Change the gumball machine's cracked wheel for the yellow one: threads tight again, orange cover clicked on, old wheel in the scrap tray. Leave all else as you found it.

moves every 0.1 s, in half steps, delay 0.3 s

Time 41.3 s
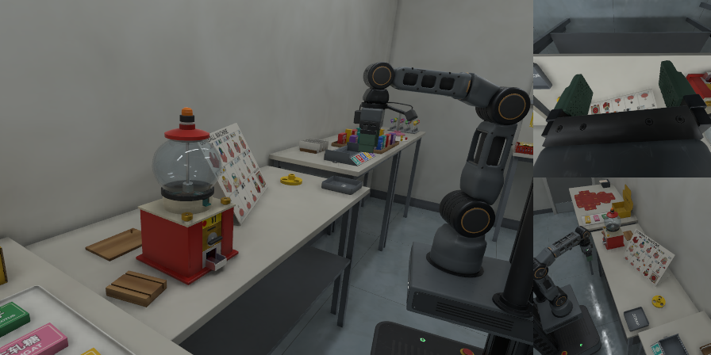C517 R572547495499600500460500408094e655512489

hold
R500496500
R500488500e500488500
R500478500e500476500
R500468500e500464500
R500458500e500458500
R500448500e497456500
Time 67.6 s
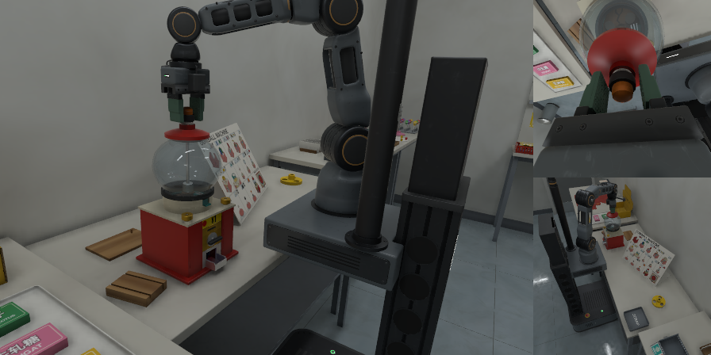C517 R453528454500600500573500568044e535465469

R500500500500606500500
R500498500501606498500
R500498500501606498500
R500500500502608501500
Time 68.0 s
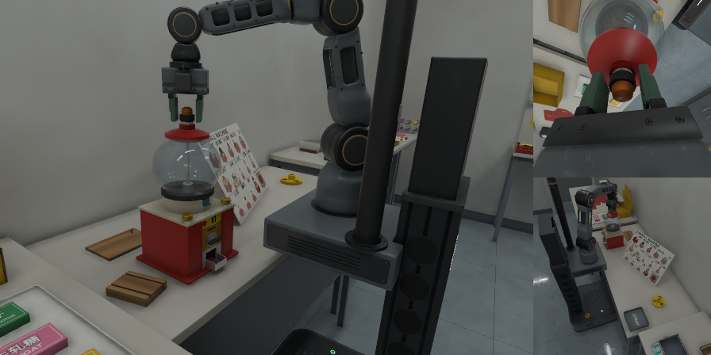C517 R453528454500600500600500497044e535465469

R502502501502606501500
R502500501500606500500
R499500502500608500500
R500500500500606500500
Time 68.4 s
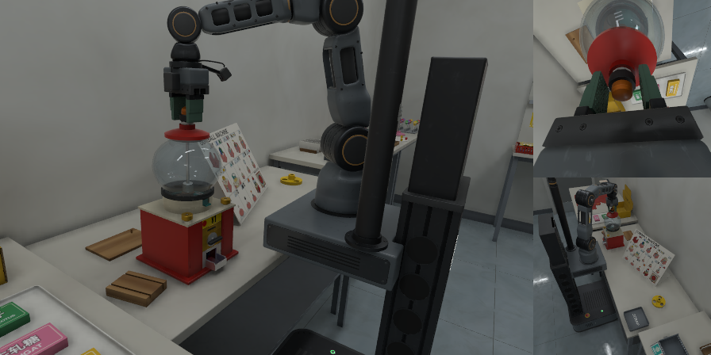C517 R453528454500600500569500427044e535465469

R500500500502606501500
R500500500503606500500
R500500500500608500500
R500500500500608500500
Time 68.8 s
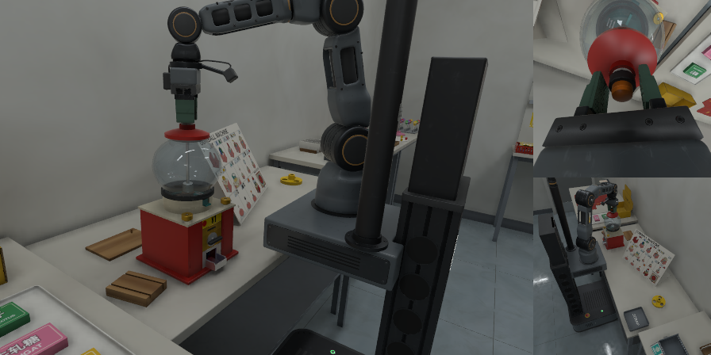C517 R453528454500600500498500400044e535465469

R500498500500608500500
R500498500500608500500
R500500500502606501500
R500500500503608500500
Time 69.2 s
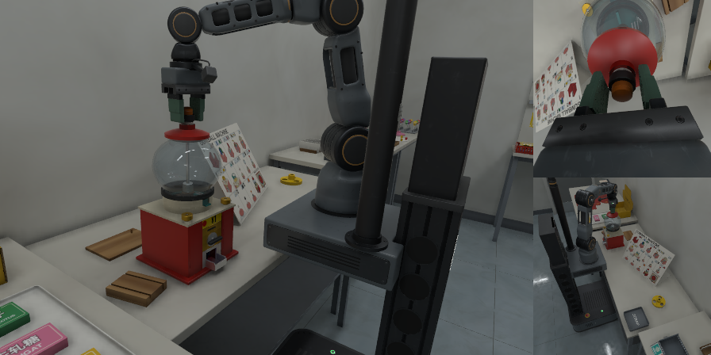C517 R453528454500600500428500431044e535465469

R500500500500606500500
R500500500500606500500
R502500501500606500500
R500500500502606501500
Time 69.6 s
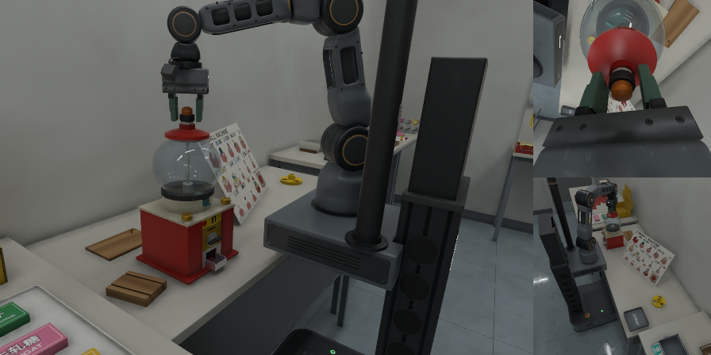C517 R453528454500600500400500502044e535465469

R500500500502606501500
R500500500500600500500
R500500500500564500500
hold
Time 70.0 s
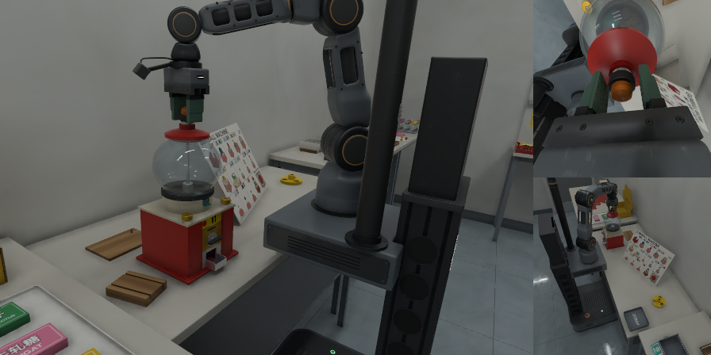C517 R453528454500600500430500572044e535465469

hold
R500500500500500500500
hold
hold
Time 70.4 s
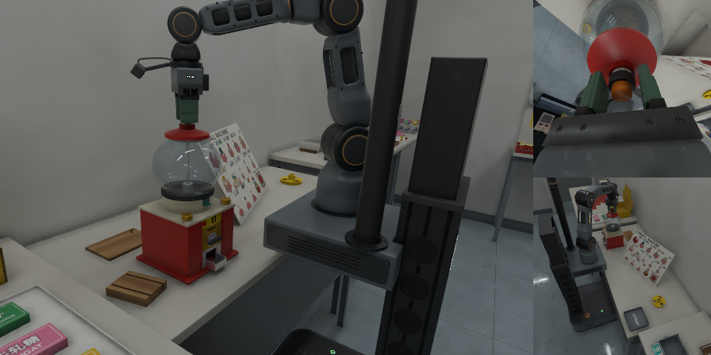C517 R453528454500600500462500593044e535465469

R500500500500500500460
R500500500500500500460
R500500500500500500460
hold
R500500500500500500462
hold
R500500500500492500500
R500500500500452500500
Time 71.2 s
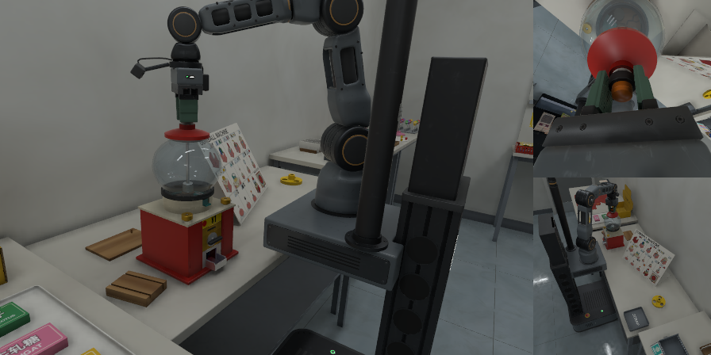C517 R453528454500600500462500593032e535465469

R500500500500410500500
R500500500500390500500
R500500500498386499500
R500500500498386499500
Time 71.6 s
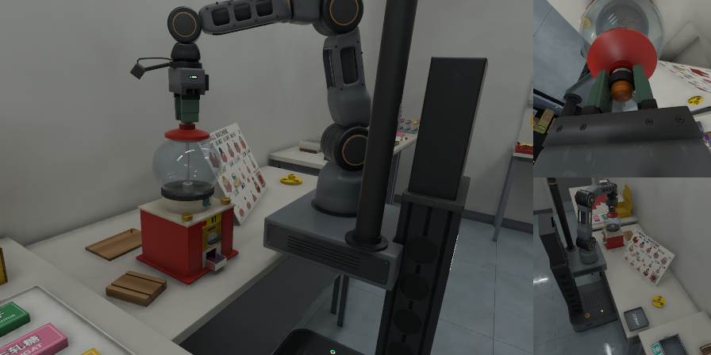C517 R453528454500600500442500582031e535465469

R500500500498384499500
R500500500498386499500
R500500500498384499500
R500500500498386499500
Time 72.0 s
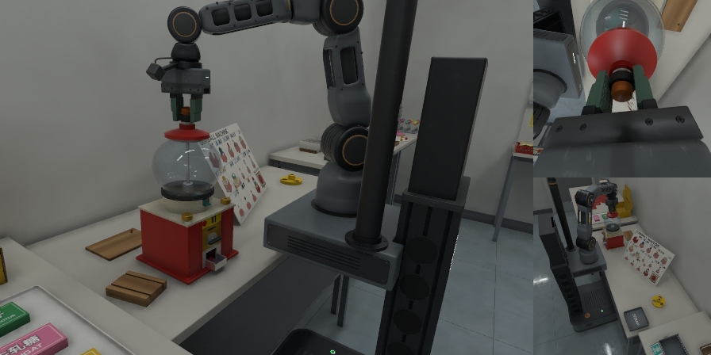C517 R453528454500600500401500513031e535465469

R499500502500386500500
R499500502500384500500
R500500500500386500500
R500500500498386499500
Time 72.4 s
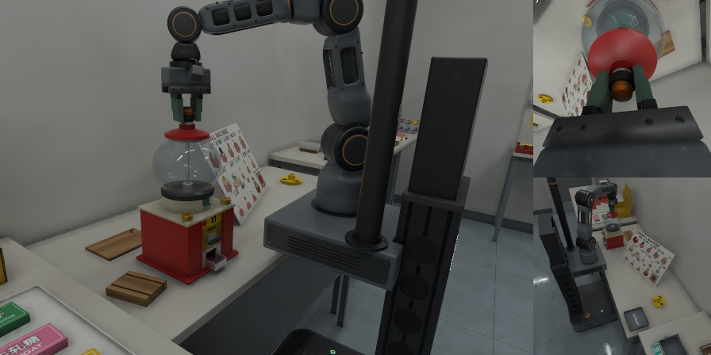C517 R453528454500600500424500435031e535465469

R500500500498384499500
R500500500498386499500
R500500500498384499500
R500500500498386499500
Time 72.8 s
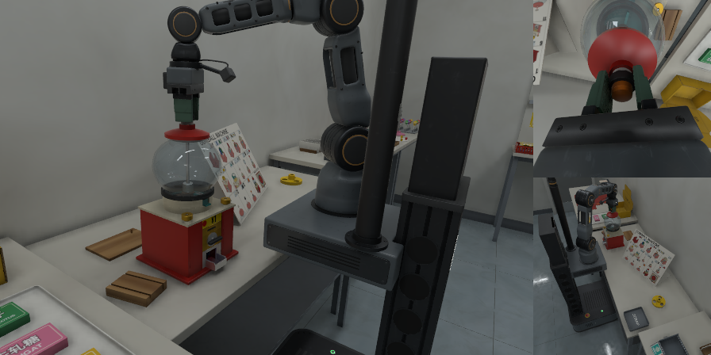C517 R453528454500600500497500400031e535465469

R500500500497386498500
R500502500497386498500
R500502500500384497500
R500502500500384497500
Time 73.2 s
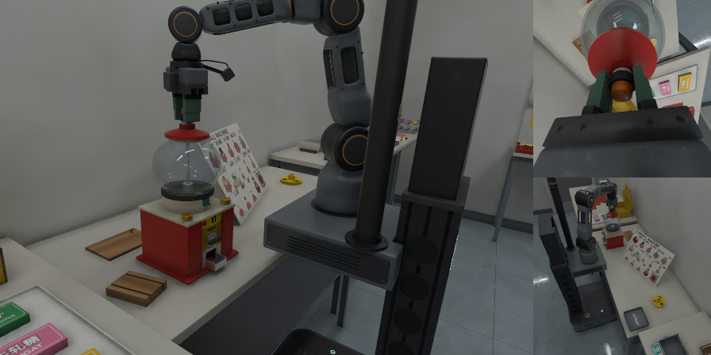C517 R453528454499600500573501431031e535465469

R500502500500384497500
R500502500500384497500
R500502500500384497500
R500502500500384497500
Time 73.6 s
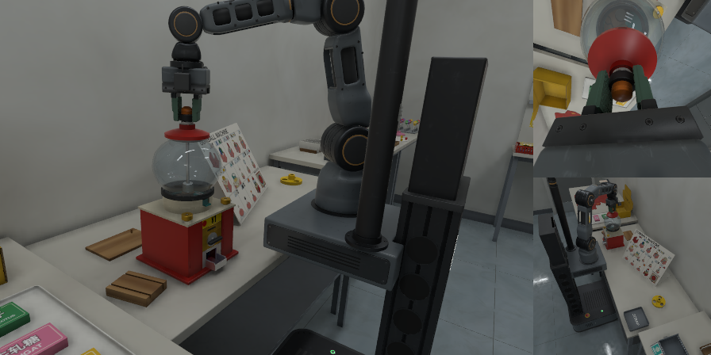C517 R453528454499600500600501508031e535465469

R500502500500384497500
R500502500500384497500
R500502500501394498500
R500502500501432498500
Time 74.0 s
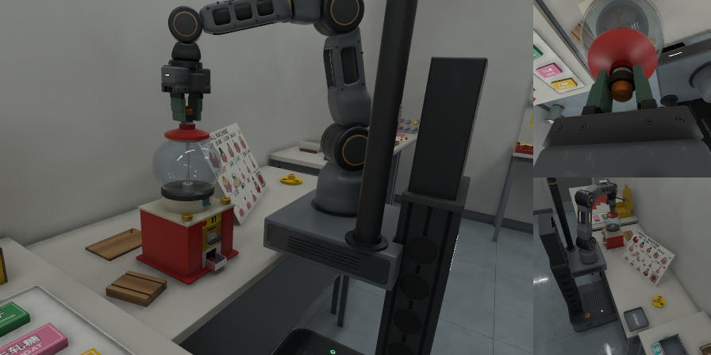C517 R453528454499600500560501580031e535465469

R500502500501474498500
hold
hold
R500502500501500498513
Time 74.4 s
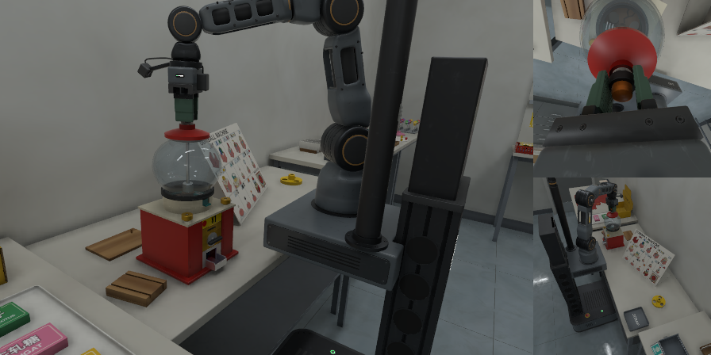C517 R453528454500600500504500600031e535465469

hold
hold
hold
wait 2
R502500501500508500500
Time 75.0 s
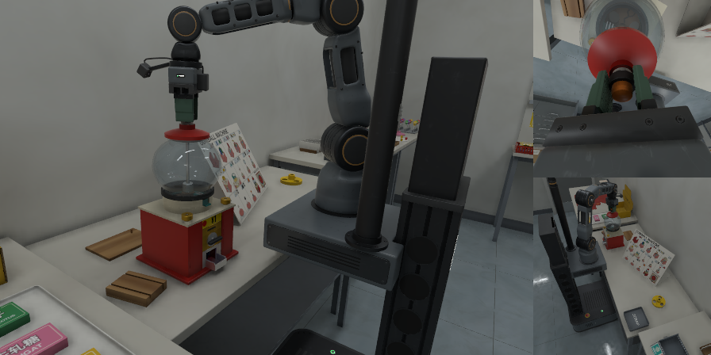C517 R453528454500600500502500600033e535465469

R502500501500548500500
R500500500500590500500
R500498500502610501500
R500500500502614501500
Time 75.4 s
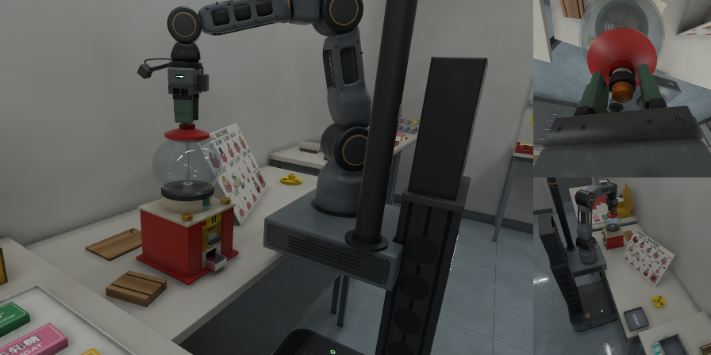C517 R453528454500600500508500600044e535465469

R500500500500614500500
R500500500500616500500
R499500502501616498500
R500500500503614500500
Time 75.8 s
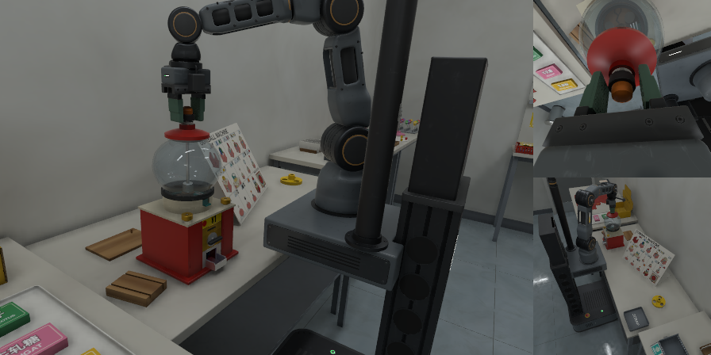C517 R453528454500600500577500564044e535465469

R500500500502614501500
R500500500502614501500
R500500500500614500500
R500500500500616500500
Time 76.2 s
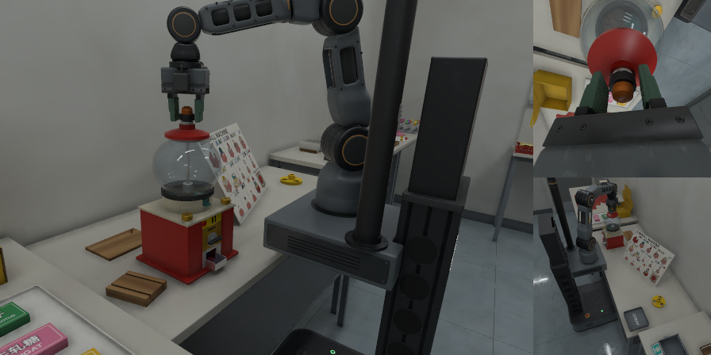C517 R453528454500600500599500486044e535465469

R500500500500614500500
R500498500500614500500
R500500500500614500500
R500500500503614500500
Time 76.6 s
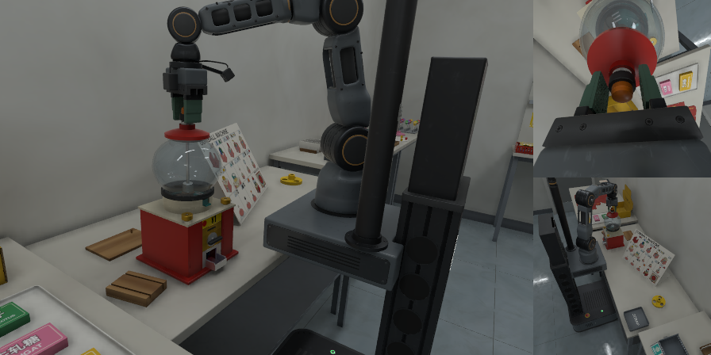C517 R453528454500600500556500417044e535465469

R500500500503616500500
R500500500500616500500
R502500501500616500500
R502500501502614501500
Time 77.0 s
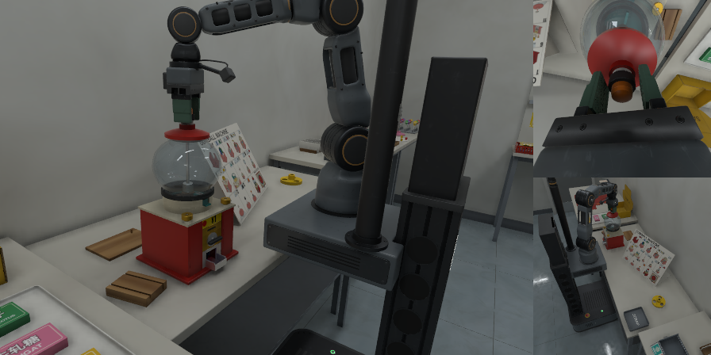C517 R453528454500600500476500403044e535465469

R500500500502612501500
R500500500500614500500
R500498500500616500500
R500500500502616501500
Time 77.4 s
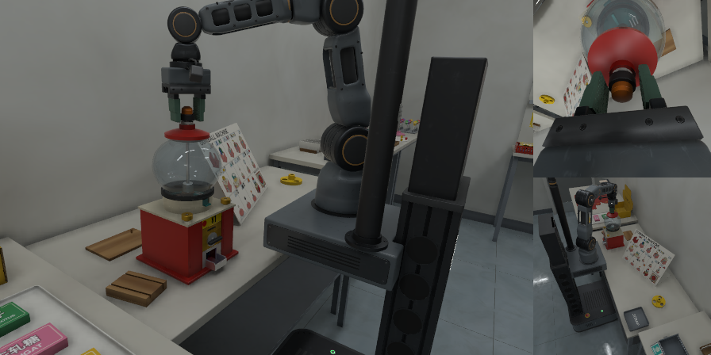C517 R453528454500600500412500453044e535465469

R500500500502616501500
R500500500500616500500
R500500500500616500500
R500500500501608498500
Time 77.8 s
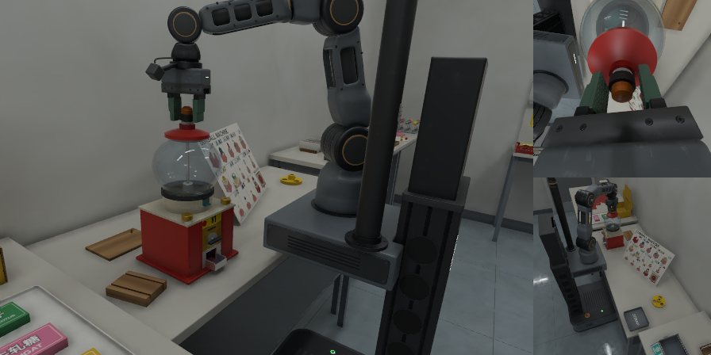C517 R453528454500600500406500534044e535465469

R500500500500568500500
R500500500500526500500
hold
R500500500500500500460
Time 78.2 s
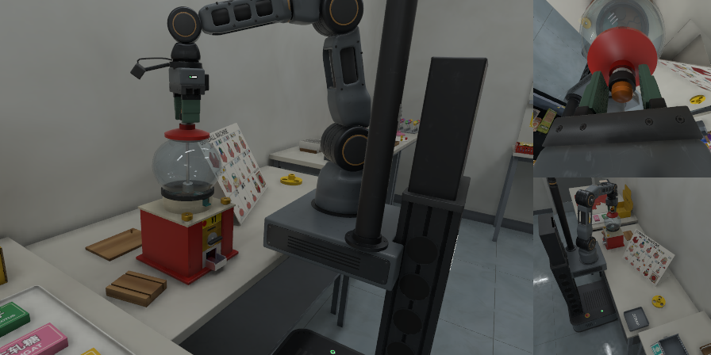C517 R453528454501600500458500591044e535465469

R500500500500500500460
R500500500500500500460
R500500500500498500460
hold
hold
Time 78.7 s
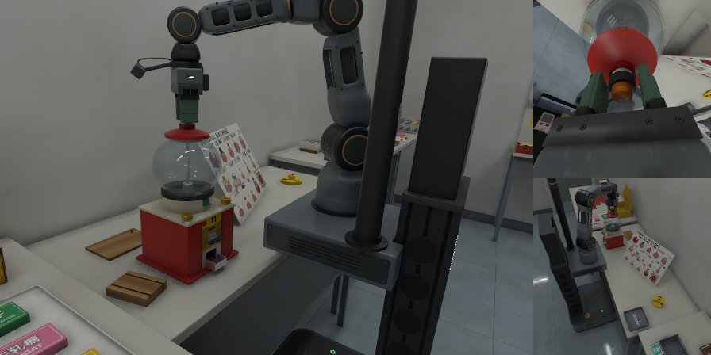C517 R453528454500600500462501593041e535465469

R500500500500492500500
R500500500500454500500
R500500500500412500500
R500500500500390500500
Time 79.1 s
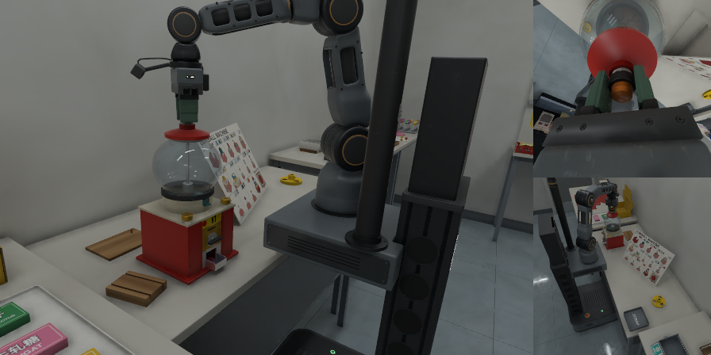C517 R453528454500600500462501592033e535465469

R500500500500386500500
R500500500498384499500
R500500500498384499500
R500500500498386499500
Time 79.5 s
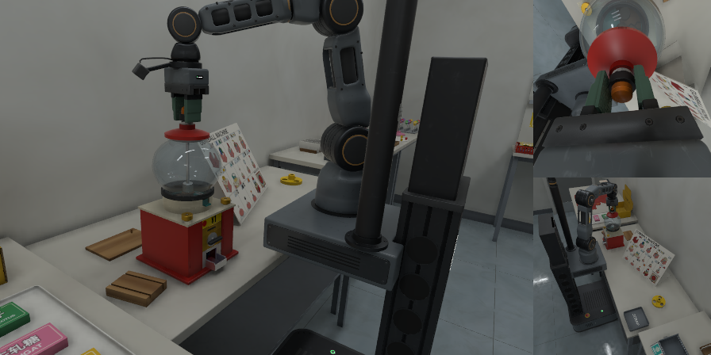C517 R453528454500600500420500561033e535465469

R500500500498386499500
R500500500498384499500
R500500500497384498500
R500500500497384498500
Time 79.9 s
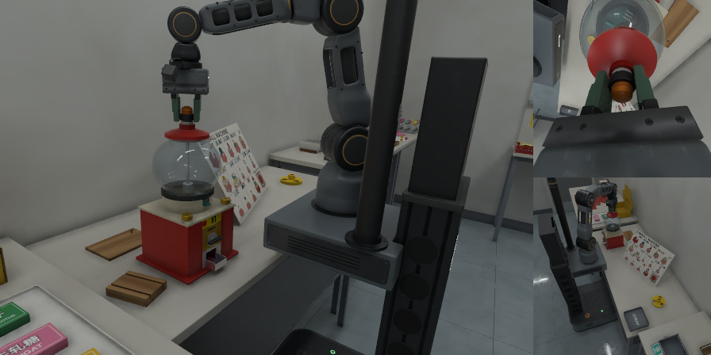C517 R453528454500600501402500481033e535465469

R500500500498384499500
R500500500498384499500
R500500500498386499500
R500500500498386499500
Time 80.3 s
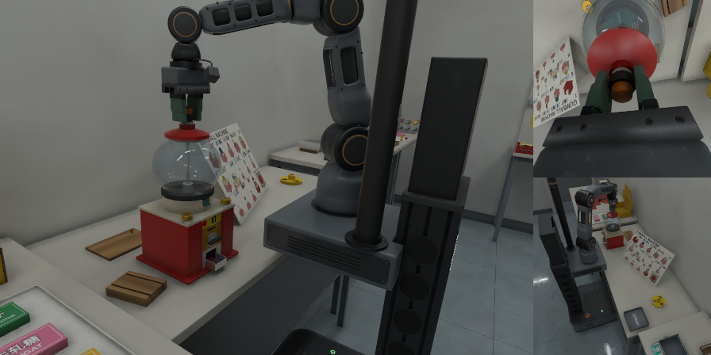C517 R453528454500600500448500414033e535465469

R500500500498384499500
R500500500498386499500
R500500500498386499500
R500500500500386497500
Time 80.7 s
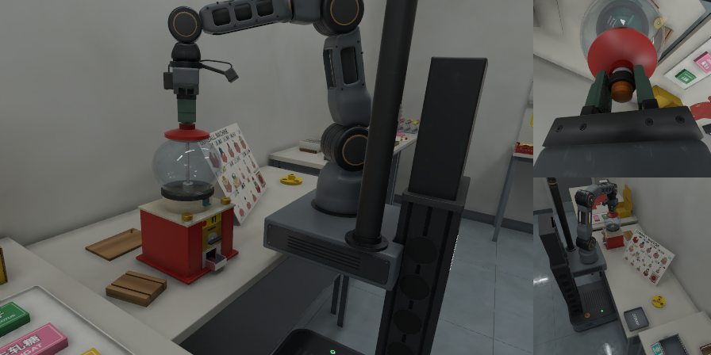C517 R453528454500600500529500404033e535465469

R500500500500386497500
R500500500500384497500
R500502500500384497500
R500502500500384497500
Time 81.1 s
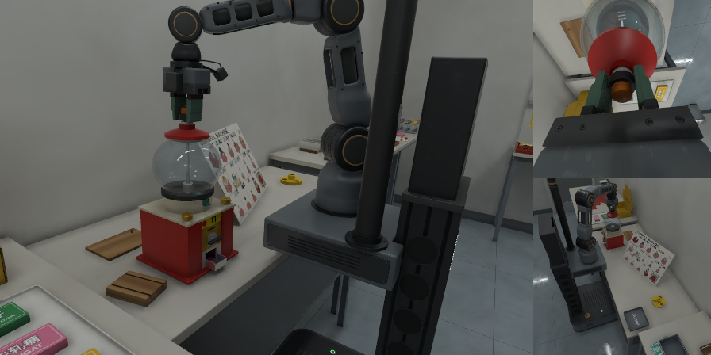C517 R453528454499600500590501457033e535465469

R500502500500384497500
R500502500500384497500
R500502500500386497500
R500502500500386497500
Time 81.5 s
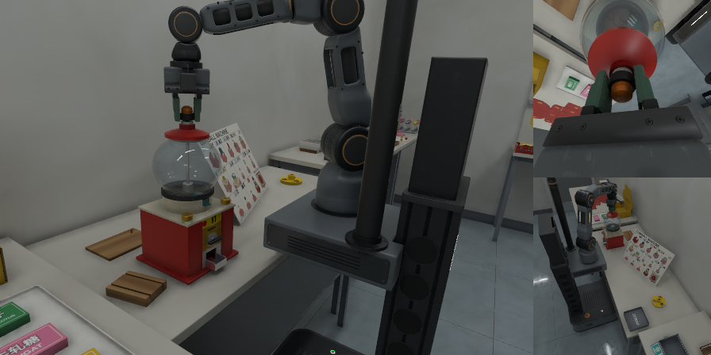C517 R453528454499600500592501539033e535465469

R500502500500392497500
R500502500500430497500
hold
R500502500501496498500
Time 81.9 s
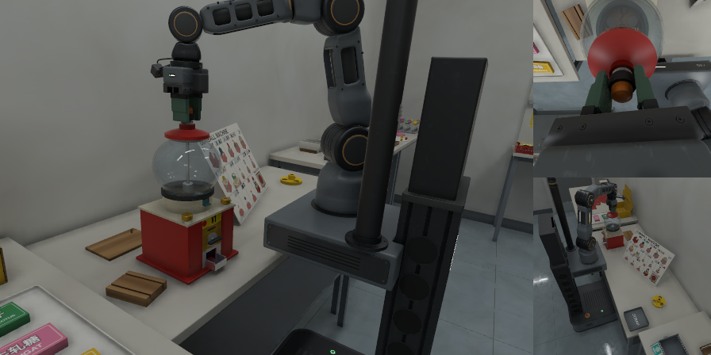C517 R453528454499600500533501594033e535465469

hold
R500502500501500498511
hold
hold
hold
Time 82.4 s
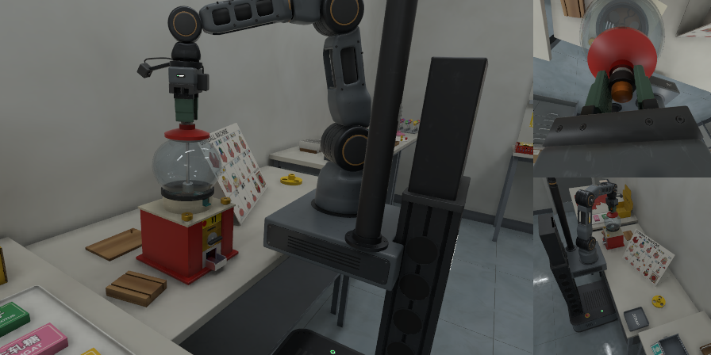C517 R453528454500600500502500600033e535465469

hold
hold
hold
R500496500
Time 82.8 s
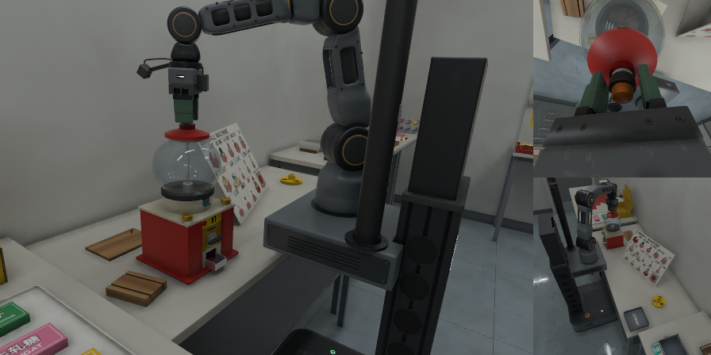C517 R453528454500600500502500600044e535465469

R500492500500508500500
R500492500500544500500
R500498500500582500500
R499500502502604501500
R502500501502606501500
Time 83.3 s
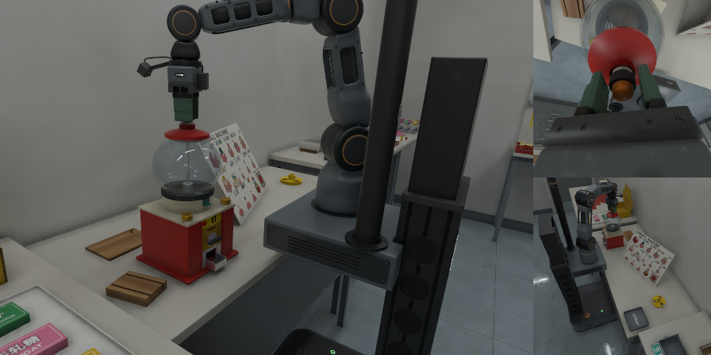C517 R453527454500600500508500600044e535465469

R502500501502608501500
R500500500500608500500
R500500500500606500500
R500500500500606500500
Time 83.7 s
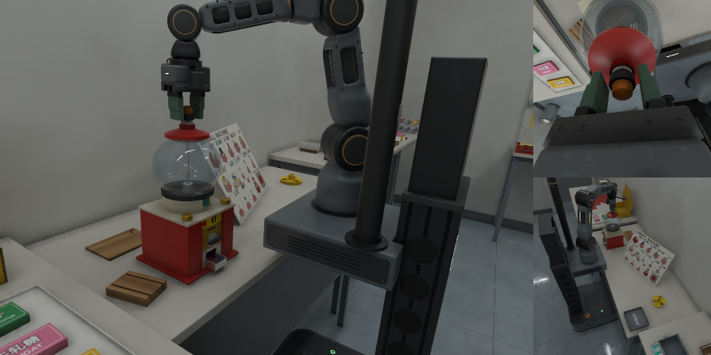C517 R453527454500600500573500568044e535465469

R500500500501608498500
R500500500501608498500
R500500500502606501500
R500500500502606501500
